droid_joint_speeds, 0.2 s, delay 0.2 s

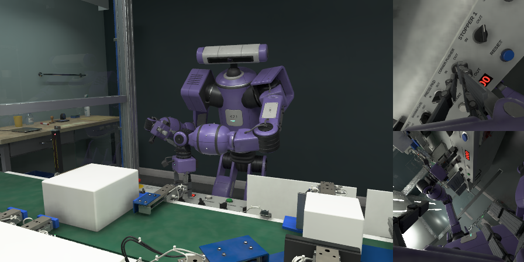R joints -23 14 53 130 -53 97 71, 187 -281 1002, 44 88 -20, -81 29 -51, 128. L joints 86 27 -74 100 -116 89 46, 442 -110 822, 0 0 -100, -71 -71 0, 9. Torso joints 456. Camera 1497 409 1299, -90 -39 -17, -40 92 -1

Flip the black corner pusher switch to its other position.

[0.00, 0.00, 0.00, 0.00, 0.00, 0.00, 0.00, 0.00, -0.08, -0.04, 0.09, 0.01, -0.07, 0.08, 0.63, 0.93, 0.000]
